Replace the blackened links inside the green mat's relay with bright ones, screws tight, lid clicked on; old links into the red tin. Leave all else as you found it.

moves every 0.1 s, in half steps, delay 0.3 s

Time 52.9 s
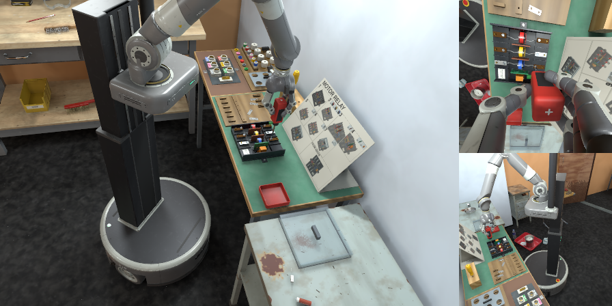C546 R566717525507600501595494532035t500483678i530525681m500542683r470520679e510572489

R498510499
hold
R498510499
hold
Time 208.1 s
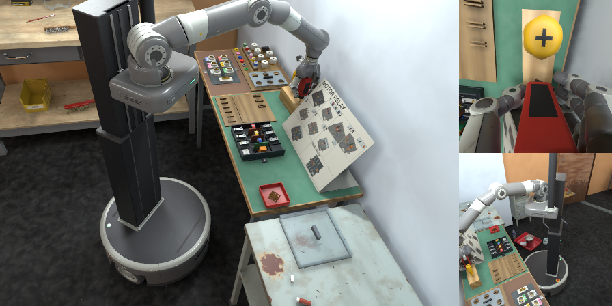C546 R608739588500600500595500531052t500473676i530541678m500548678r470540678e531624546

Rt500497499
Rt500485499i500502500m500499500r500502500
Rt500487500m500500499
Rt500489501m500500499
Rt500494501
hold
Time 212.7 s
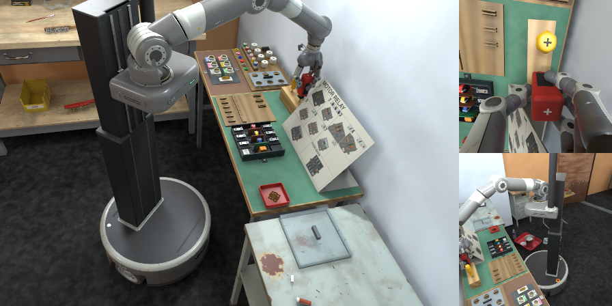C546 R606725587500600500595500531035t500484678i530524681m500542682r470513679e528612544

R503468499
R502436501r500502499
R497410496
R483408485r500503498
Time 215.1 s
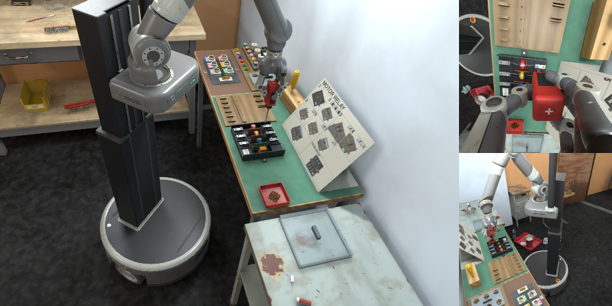C546 R560712547504600501595495531035t500485678i530525681m500544682r470511678e500565522

R500520500
R500520500
R498518499
R498514499
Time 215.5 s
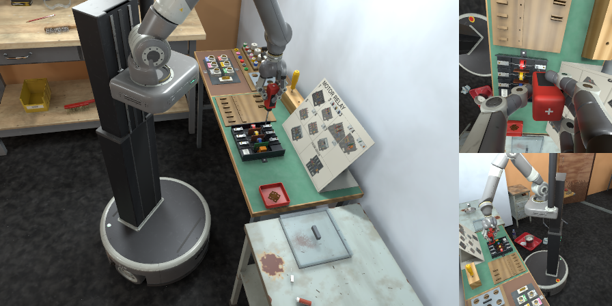C546 R560716547504600501595495531035t500485678i530525681m500544682r470512678e503567522

R498512499
R499510497
hold
R498508499499500502500
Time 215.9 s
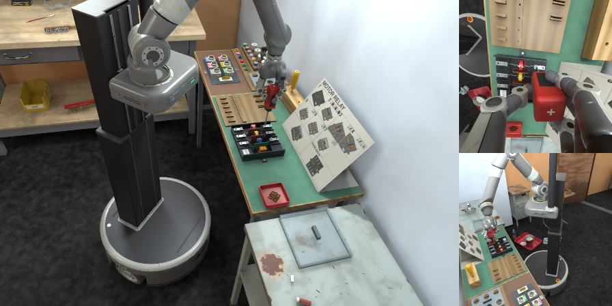C546 R560716547505600502595495531035t500486678i530526681m500544682r470512679e503567522

hold
R498510499
hold
hold
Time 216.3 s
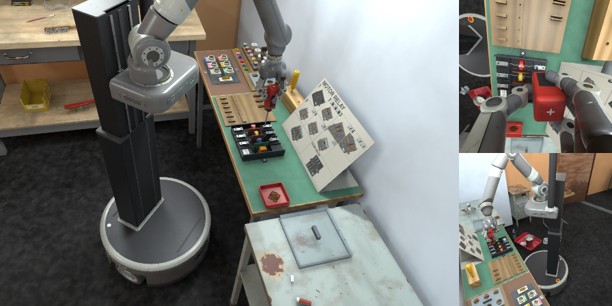C546 R560716547505600502595495531035t500486678i530526681m500544682r470512679e503568522

hold
hold
hold
hold
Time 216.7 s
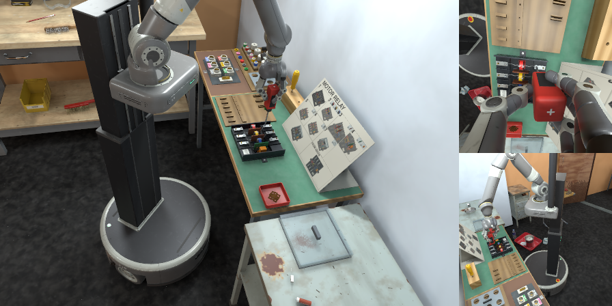C546 R560716547505600502595495531035t500486678i530526681m500544682r470512679e503568522

R498510499
hold
hold
hold
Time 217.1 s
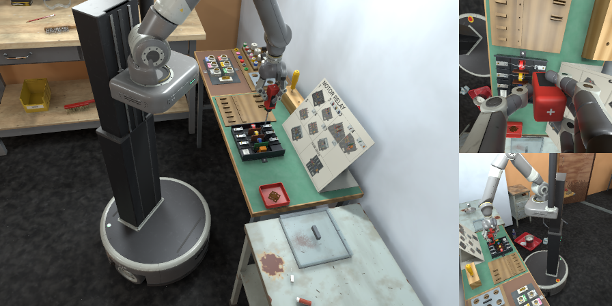C546 R560717547505600502595495531035t500486678i530526681m500544682r470512679e504568522

hold
hold
R498510499
hold
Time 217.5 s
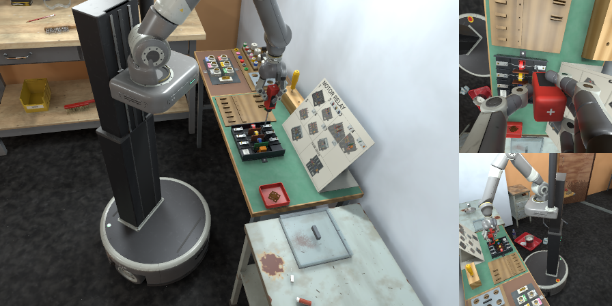C546 R560717547505600502595495531035t500486678i530526681m500544682r470512679e504568522

hold
R499510497
hold
hold
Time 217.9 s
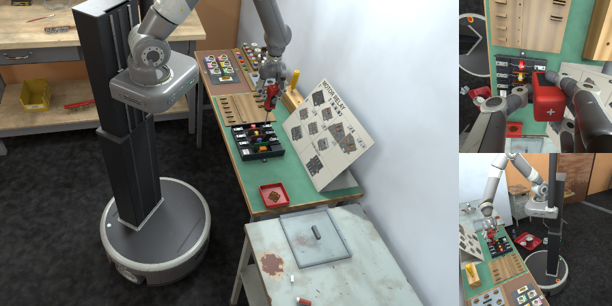C546 R560717547505600502595495531035t500486678i530526681m500544682r470512679e504568523

R498510499
hold
hold
hold
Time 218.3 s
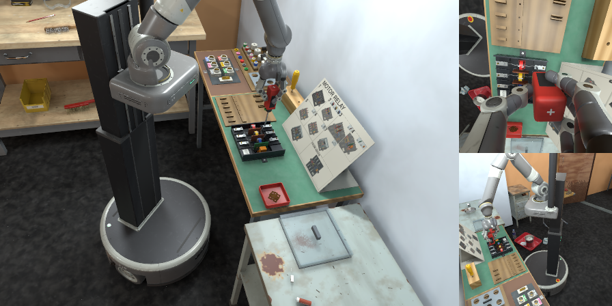C546 R560717547505600502595495531035t500486678i530526681m500544682r470512679e504568522

hold
R498510499
hold
hold
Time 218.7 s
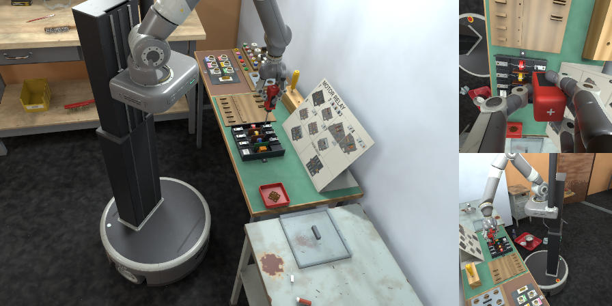C546 R560717547505600502595495531035t500486678i530526681m500544682r470513679e504568522

Rr500503499
Ri500497500r500504499
Ri500498500r500505498
R498510499r500506499
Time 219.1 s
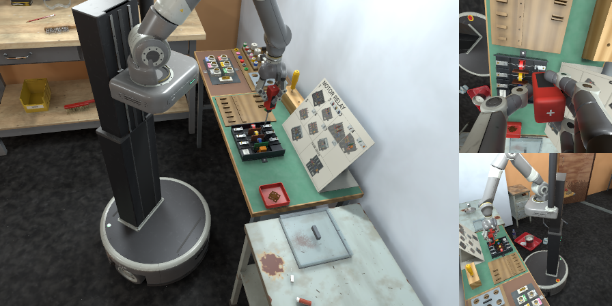C546 R560717547505600502594495533035t500486678i530524681m500544682r470513678e504568522

Rr500506501
Rm500469494r500504503
hold
hold
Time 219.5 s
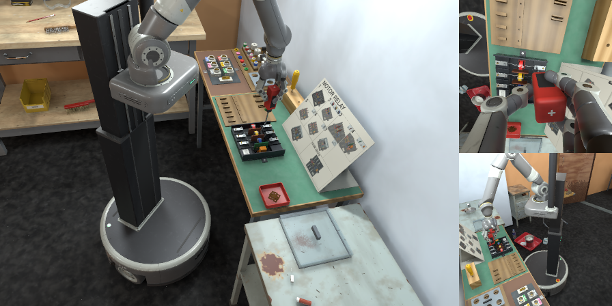C546 R560717547505600502594495533035t500486678i530525681m500545682r470517676e504568522

hold
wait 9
R497502496499494502500
R496490495499486502500
R488462494499490502500
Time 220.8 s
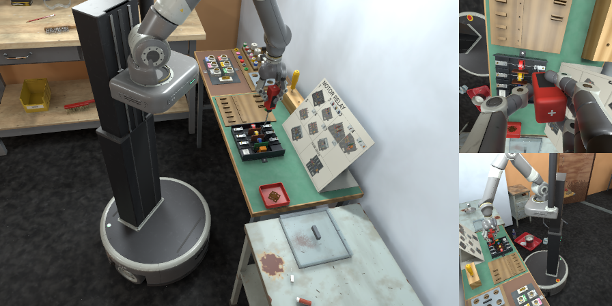C546 R560717547505600502594495533035t500486678i530525681m500545682r470518679e504568522

R472438492500500500500
R431454485501506498500
R396486475502508496500
R390502473500510496500
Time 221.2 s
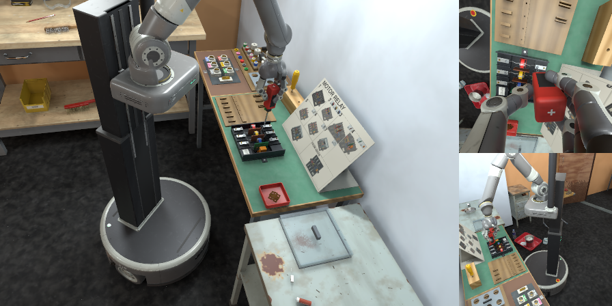C546 R558712546504600502592495539035t500486678i530525682m500545682r470518679e498563519

R403508475499510497500
R437520483
R474528493500502500500
R494520499
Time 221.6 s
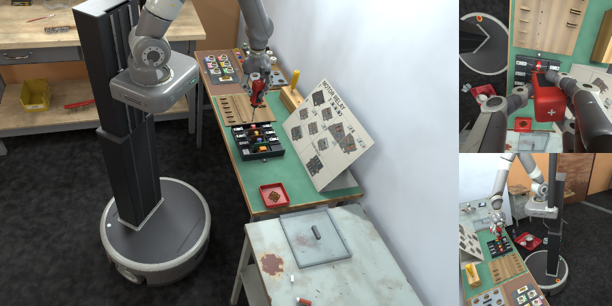C546 R534709540508600502594492532035t500486678i530525682m500545682r470518679e484555517

hold
hold
hold
hold
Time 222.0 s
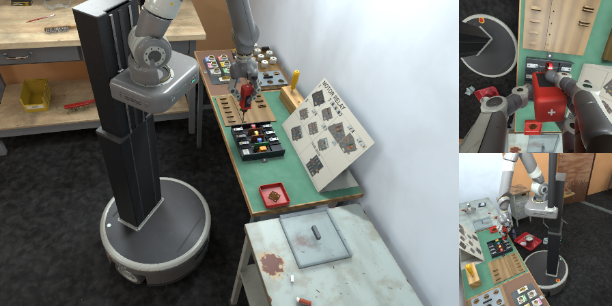C546 R531714540508600502595492531035t500486678i530525682m500545682r470518679e486556519

R502506501
R500514500502500501500
R500516500
R503516499500500500500
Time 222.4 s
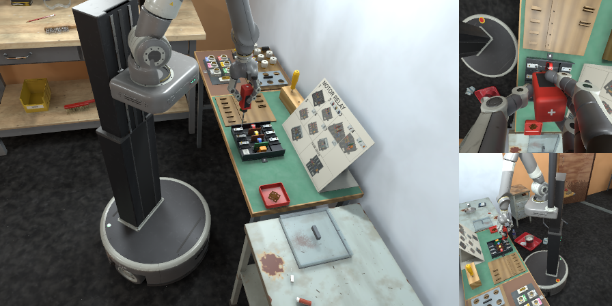C546 R531714540508600502595492531035t500486678i530526682m500545682r470518679e486557519

R500514500
R498510499
hold
R499508497
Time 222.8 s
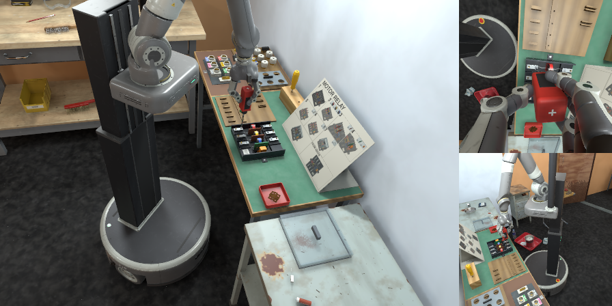C546 R531716540508600502595492531035t500487677i530526682m500545682r470518679e489558520

hold
hold
hold
hold
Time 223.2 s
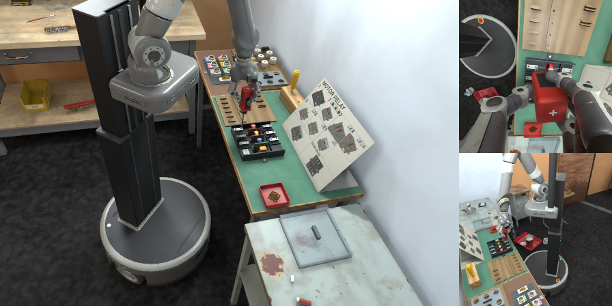C546 R531716540508600503595492531035t500487677i530526682m500545682r470519679e489558520

R498508499
hold
hold
hold
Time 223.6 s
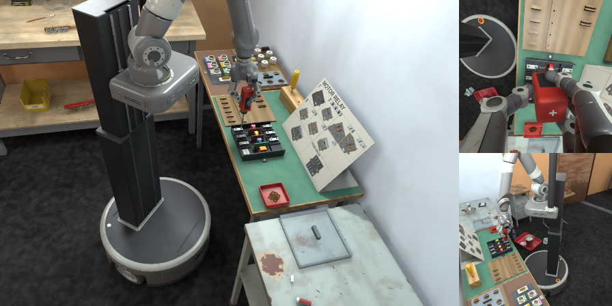C546 R531716540508600503595492531035t500487677i530526682m500545682r470519679e489558520

R498508499
hold
R500508500
hold
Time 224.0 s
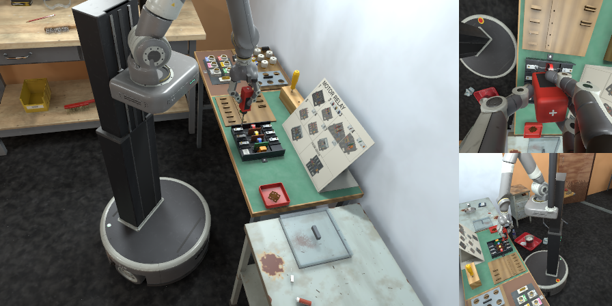C546 R531717540508600503595492531035t500487677i530526682m500545682r470519679e489558520

R498508499
hold
hold
hold
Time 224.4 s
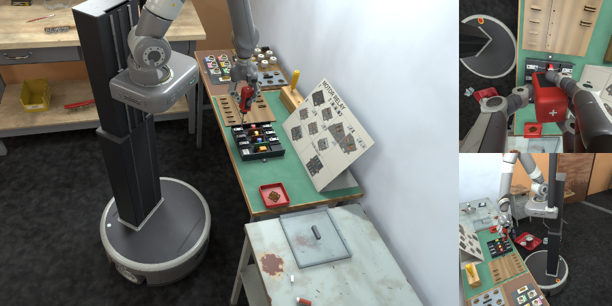C546 R531717540508600503595492531035t500487677i530526682m500545682r470519679e489558520

hold
R498510499
hold
R499508497
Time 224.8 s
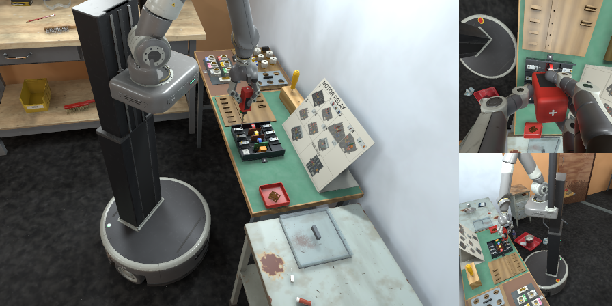C546 R531717540508600503595492531035t500487677i530526682m500545682r470519679e489558520

hold
hold
hold
hold
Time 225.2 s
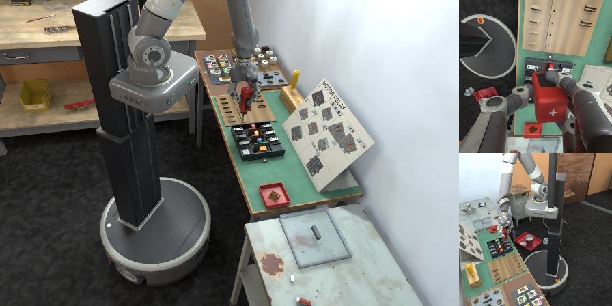C546 R531717540508600503595492531035t500487677i530526682m500545682r470519679e489558520

hold
hold
R500508500
hold
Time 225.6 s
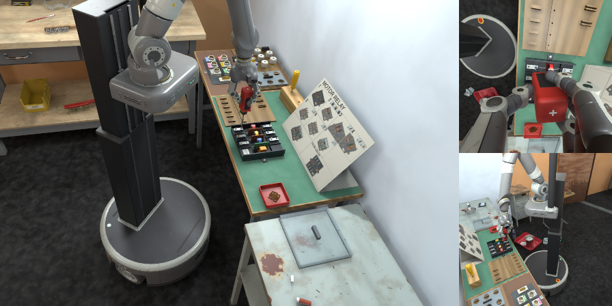C546 R531717540508600503595492531035t500487677i530526682m500545682r470519679e489558520

hold
hold
R498508499
hold
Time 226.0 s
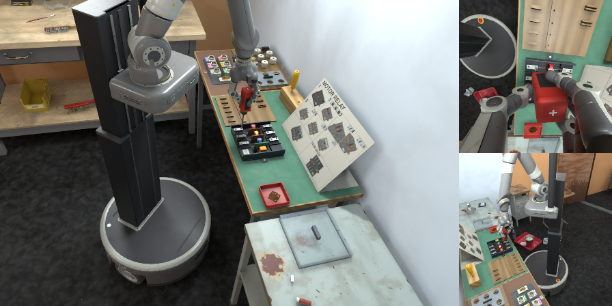C546 R531717540508600503595492531035t500487677i530526682m500545682r470519679e489558520

hold
hold
hold
R498508499
